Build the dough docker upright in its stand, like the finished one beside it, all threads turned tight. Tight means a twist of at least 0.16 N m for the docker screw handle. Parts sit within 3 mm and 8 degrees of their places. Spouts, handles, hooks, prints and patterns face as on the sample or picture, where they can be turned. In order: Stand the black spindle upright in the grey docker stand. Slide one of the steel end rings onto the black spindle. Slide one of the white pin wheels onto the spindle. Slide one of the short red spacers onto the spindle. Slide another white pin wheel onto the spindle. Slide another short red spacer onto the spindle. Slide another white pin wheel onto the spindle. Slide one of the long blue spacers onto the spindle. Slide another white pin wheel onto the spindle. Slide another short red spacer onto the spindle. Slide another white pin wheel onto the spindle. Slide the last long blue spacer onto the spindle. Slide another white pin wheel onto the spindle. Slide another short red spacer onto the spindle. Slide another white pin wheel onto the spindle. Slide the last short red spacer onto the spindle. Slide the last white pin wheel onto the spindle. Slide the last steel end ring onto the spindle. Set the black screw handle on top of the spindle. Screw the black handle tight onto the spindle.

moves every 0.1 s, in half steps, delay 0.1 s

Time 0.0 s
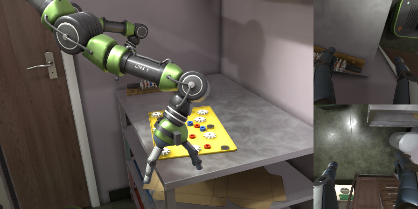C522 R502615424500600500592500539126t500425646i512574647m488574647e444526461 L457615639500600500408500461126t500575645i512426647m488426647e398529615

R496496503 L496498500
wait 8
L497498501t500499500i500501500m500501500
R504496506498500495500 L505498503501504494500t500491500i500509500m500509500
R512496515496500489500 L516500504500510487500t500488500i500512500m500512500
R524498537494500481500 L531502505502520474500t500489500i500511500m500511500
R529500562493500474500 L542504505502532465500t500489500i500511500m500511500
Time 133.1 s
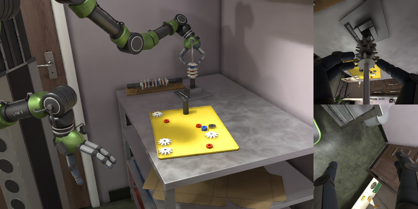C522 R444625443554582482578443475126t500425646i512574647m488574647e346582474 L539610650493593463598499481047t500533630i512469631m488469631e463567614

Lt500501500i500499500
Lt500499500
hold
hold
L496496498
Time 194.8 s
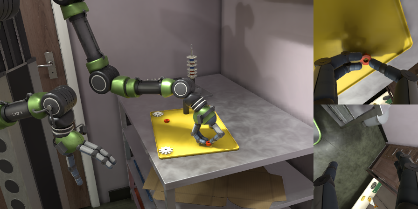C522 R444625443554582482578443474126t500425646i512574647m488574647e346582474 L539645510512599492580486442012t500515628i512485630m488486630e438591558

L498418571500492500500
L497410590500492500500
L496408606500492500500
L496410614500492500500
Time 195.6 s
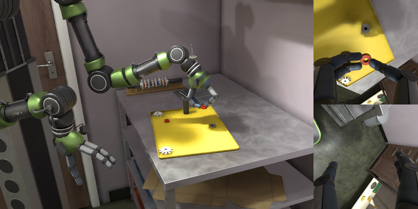C522 R444625443554582482578443474126t500425646i512574647m488574647e346582474 L539618542513599492585485450012t500515628i512485630m488486630e435593565

L496424628502490501500
L496426628502492501500t500493496
L496430628502492501500
L495432630502492501500
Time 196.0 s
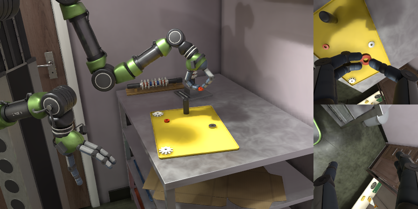C522 R444625443554582482578443474126t500425646i512574647m488574647e346582474 L538608560513599493587485453012t500515628i512485630m488486630e437592568

L497432631500490500500
L496434632500490500500
L496436632500490500500
L495438634502490501500
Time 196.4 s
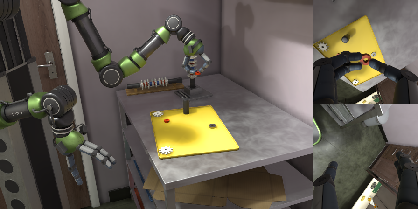C522 R444625443554582482578443474126t500425646i512574647m488574647e346582474 L538598581514599493589485458012t500515628i512485630m488486630e443590574

L495440634502490501500
L495440634502490501500
L495442634500490500500
L494444636500492500500
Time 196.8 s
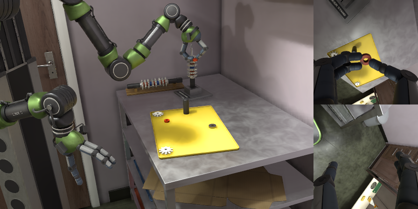C522 R444625443554582482578443475126t500425646i512574647m488574647e346582474 L538587606514599494592485464012t500515628i512485630m488486630e451586585

L496448637500492500500
L495452639502490501500
L496456637502490501500
L494460631502490501500
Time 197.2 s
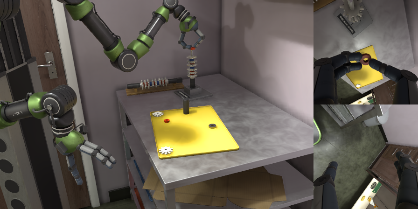C522 R444625443554582482578443475126t500425646i512574647m488574647e346582474 L538579628514599495594485468012t500515628i512485630m488486630e457579597

L495466621501492498500
L495474594501494498500
L495482567
L495488536
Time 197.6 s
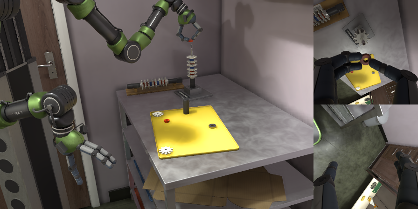C522 R444625443554582482578443475126t500425646i512574647m488574647e346582474 L537575644514599495595485472012t500515628i512485630m488486630e460574605

hold
L498496504
hold
hold
hold
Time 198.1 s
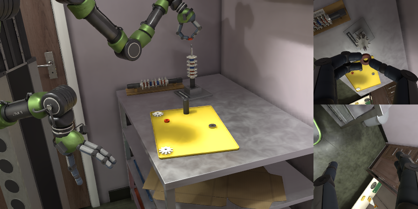C522 R444625443554582482578443475126t500425646i512574647m488574647e346582474 L537575647514599496595485472012t500515628i512485630m488486630e460572608

hold
hold
L496498496
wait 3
L502506505
L507514513
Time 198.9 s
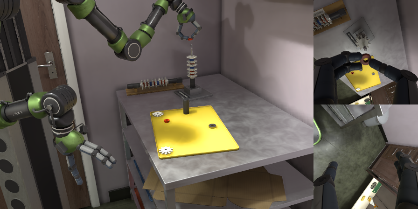C522 R444625443554582482578443475126t500425646i512574647m488574647e346582474 L537575647514599496595485472012t500515628i512485630m488486630e460573608

L507520513
L504524506
L499524502
L496524498
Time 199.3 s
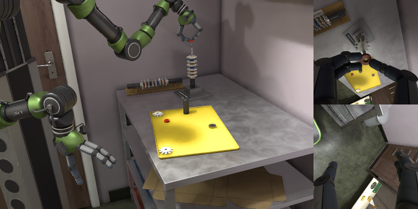C522 R444625443554582482578443475126t500425646i512574647m488574647e346582474 L538578649514599495595485472012t500515628i512485630m488486630e460572608

L496526498
L496532498t500492495i500505498m500504499
L498544499
L498556499
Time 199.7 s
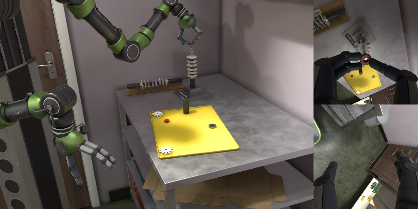C522 R444625443554582482578443475126t500425646i512574647m488574647e346582474 L538582649514599496595485472012t500515628i512485630m488486630e459574607

L499558497
L499554497
L497544496
L496532498t500495497m500504498
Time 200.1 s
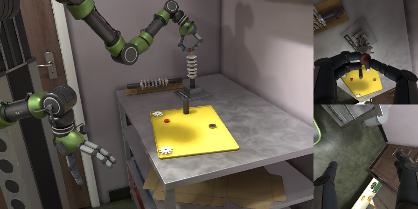C522 R444625443554582482578443475126t500425646i512574647m488574647e346582474 L538593649514599495595485472012t500514627i512484631m488485631e456577604

L496518500t500498499i500502499m500501499
Lt500501500i500499500m500499500
Lt500502500i500498500m500498500
Lt500504500i500496500m500496500
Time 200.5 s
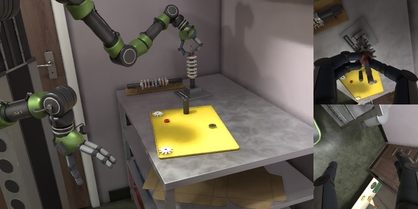C522 R444625443554582482578443475126t500425646i512574647m488574647e346582474 L538596649514599496595485472013t500514627i512484631m488485631e455578603

L496498498t500505500i500495500m500495500
Lt500507501i500494500m500493500
Lt500506502i500496500m500495500
hold
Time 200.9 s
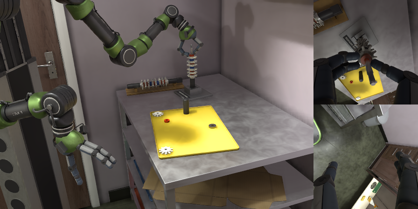C522 R444625443554582482578443475126t500425646i512574647m488574647e346582474 L538596649514599496595485472022t500519627i512479631m488480631e455578603

L496490498
L497480501t500501501
L502468514t500509501i500492500m500492500
L510464538t500511502i500490501m500489501
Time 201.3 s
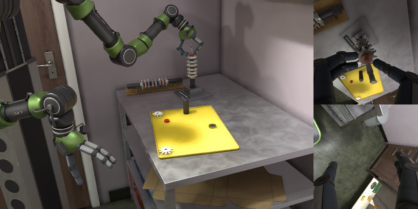C522 R444625443554582482578443475126t500425646i512574647m488574647e346582474 L538595649514599496595485472029t500523629i512477631m488477631e455577604

L514464556
L516470562
L511478546m500498501
L503486517502502501500
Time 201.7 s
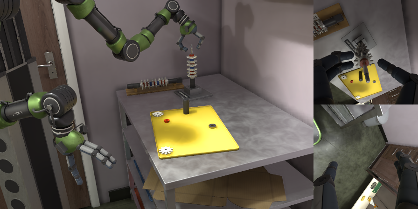C522 R444625443554582482578443475126t500425646i512574647m488574647e346582474 L541590658514599495595485472049t500534631i512468632m488467632e459571611

L491494478502508501500
L480500436502514501500
L471506402502520501500
L465510377504524502500
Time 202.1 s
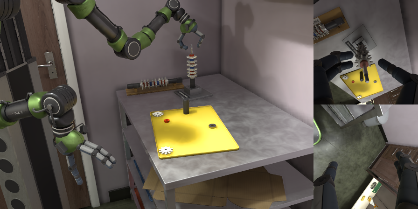C522 R444625443554582482578443475126t500425646i512574647m488574647e346582474 L540589654513599496593486467050t500534631i512467632m488467632e458574607

L462516362504528502500
L458522356503530504500
L457526355501530503500
L457530355501530503500
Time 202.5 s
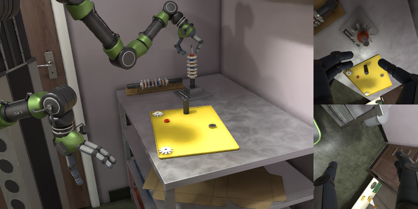C522 R444625443554582482578443474126t500425646i512574647m488574647e346582473 L534592632512599496588488453050t500534631i512467632m488467632e452583595

L458532356501530503500
L457534358503530504500
L457536358503530504500
L457540358503530504500
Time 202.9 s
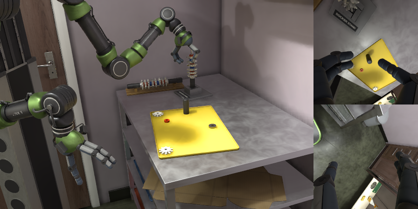C522 R444625443554582482578443475126t500425646i512574647m488574647e346582473 L528598610509599496579490439050t500534631i512467632m488467632e443589584

L459542359501530503500
L458544360501530503500
L458544360501530503500
L458546360501530503500
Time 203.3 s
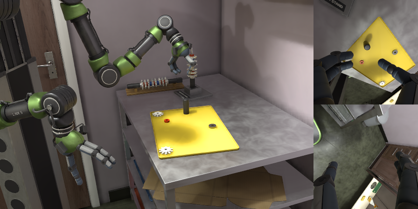C522 R444625443554582482578443474126t500425646i512574647m488574647e346582473 L521605587507600496568492427050t500534631i512467632m488467632e434593574

L460548361501532503500
L459550363502532501500
L459552363502530501500
L458554365503530504500
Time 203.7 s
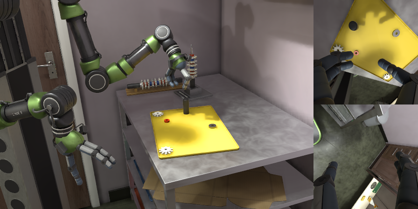C522 R444625443554582482578443474126t500425646i512574647m488574647e346582473 L515613564505600497554494416050t500534631i512467632m488467632e424594569

L460556366503530504500
L462558367501530503500
L460562366501530503500
L462562367501530503500
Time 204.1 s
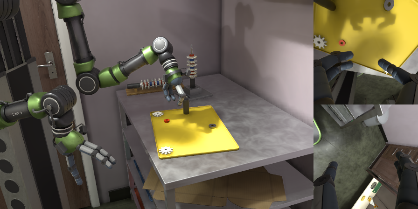C522 R444625443554582482578443474126t500425646i512574647m488574647e346582473 L509622543503600498540497408050t500534631i512467632m488467632e419595567

L461564368502530501500
L461568368502530501500
L464570376501530503500
L466570385501528503500
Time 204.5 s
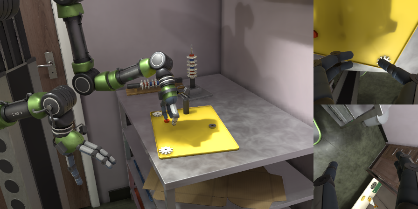C522 R444625443554582482578443474126t500425646i512574647m488574647e346582473 L504631524502600499526499403050t500534631i512467632m488467632e418595566

L472562405501524503500
L480548429499516502500
L488532458500510500500
L493516479498506499500
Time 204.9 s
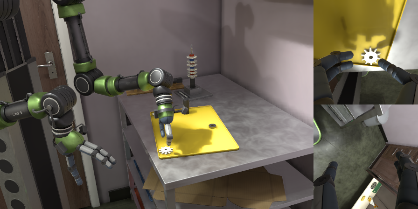C522 R444625443554582482578443474126t500425646i512574647m488574647e346582473 L499641508500600501512501401050t500534631i512467632m488467633e421594564

hold
hold
hold
hold
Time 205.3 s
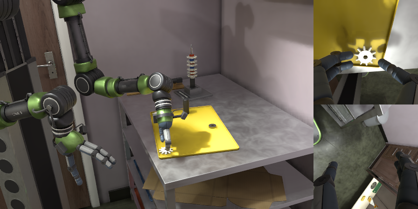C522 R444625443554582482578443474126t500425646i512574647m488574647e346582474 L499644505500600500510500400050t500534631i512467632m488467633e422594564

hold
L499500502
L501500503
hold
hold
L499500502
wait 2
L499508502
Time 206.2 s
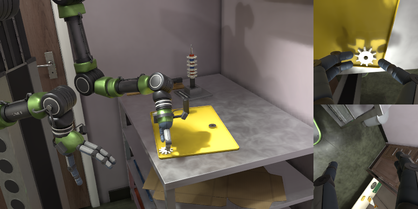C522 R444625443554582482578443474126t500425646i512574647m488574647e346582474 L499644505500600500510500400050t500534631i512467632m488467632e422594564

L498516504
L498524504
L497526501
L497524501
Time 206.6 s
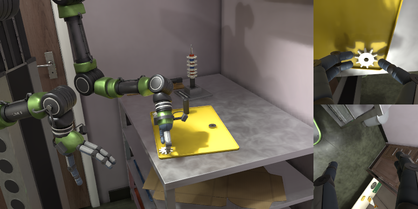C522 R444625443554582482578443474126t500425646i512574647m488574647e346582474 L499647505500600500510500400050t500534631i512467632m488467633e421594564

L497522501
L499516502t500497499i500502499m500502499
L499510502t500497498i500503498m500503498
L500506500t500489498i500511498m500512498
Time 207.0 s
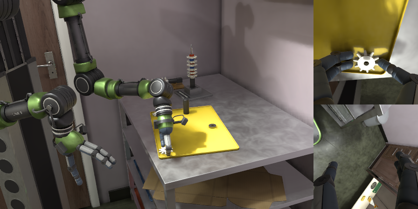C522 R444625443554582482578443474126t500425646i512574647m488574647e346582474 L499650505500600500510500400048t500533631i512468632m488467632e421594564

Lt500489499i500511499
Lt500488500i500512500m500512500
Lt500500499i500499499m500499499
Lt500499498i500500498m500499498
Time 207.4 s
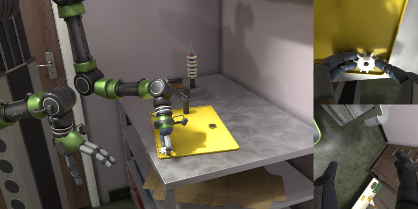C522 R444625443554582482578443474126t500425646i512574647m488574647e346582474 L499650505500600500510500400034t500526630i512475632m488475632e421594564

Lm500499498
Lt500495499i500505499m500503500
L497502501
L497500501
L497498501
L499492502
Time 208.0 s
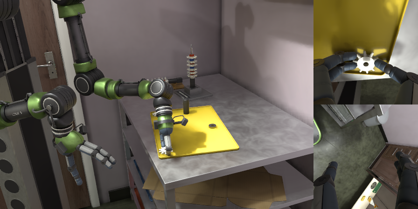C522 R444625443554582482578443474126t500425646i512574647m488574647e346582474 L499650505500600500510500400034t500526629i512474630m488475631e421594564

L499484502
L502476510500498500500
L508472524500492500500
L519462547500484500500t500496498i500505498m500503498
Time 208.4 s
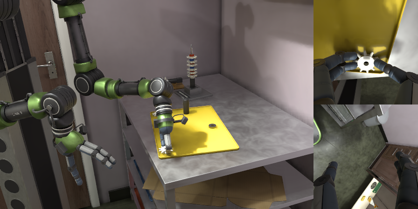C522 R444625443554582482578443474126t500425646i512574647m488574647e346582474 L499648506500600500510500400032t500525629i512475631m488476631e421594564

L530450573500474500500
L536438597500466500500t500494497i500506498m500504498
L537430613500462500500
L537428622500458500500
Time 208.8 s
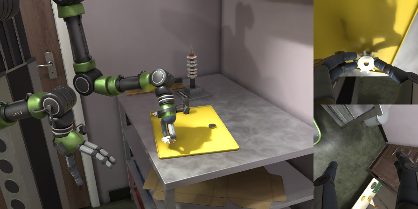C522 R444625443554582482578443474126t500425646i512574647m488574647e346582474 L503641515500600500522500402032t500525629i512475631m488476630e420595566

L535426627502458501500
L534428629502456501500
L533428631502456501500
L530428632502456501500
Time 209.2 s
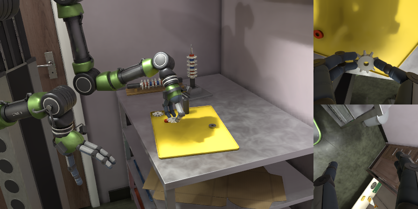C522 R444625443554582482578443474126t500425646i512574647m488574647e346582474 L510628538500600499546499411032t500525629i512475631m488476630e419595567

L530428632503458499500
L530428632503458499500
L530428632503458499500
L530428632502456501500
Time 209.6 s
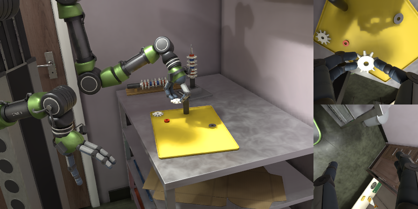C522 R444625443554582482578443474126t500425646i512574647m488574647e346582474 L514618556500600499564499423032t500525629i512475631m488476630e423594568

L530428632502456501500
L530430632502456501500
L529430633502456501500
L527430632500458500500
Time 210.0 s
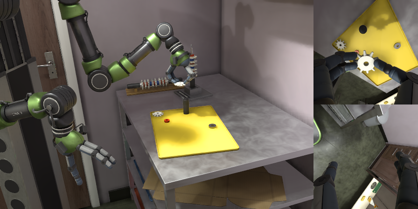C522 R444625443554582482578443474126t500425646i512574647m488574647e346582474 L520606580500600500582500443032t500525629i512475631m488476630e434593573

L527430632501458498500
L528430631503458499500
L530430632503456499500
L532430632502456501500
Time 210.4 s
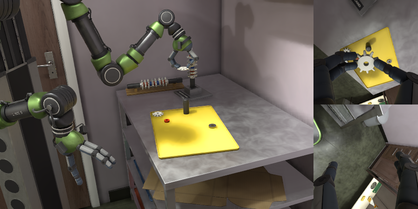C522 R444625443554582482578443475126t500425646i512574647m488574647e346582474 L525595601500600500593500464032t500525629i512475631m488476630e445589581

L532432632500456500500t500494498i500507497m500504499
L532432632500456500500
L532434632503458499500
L531438630503458499500
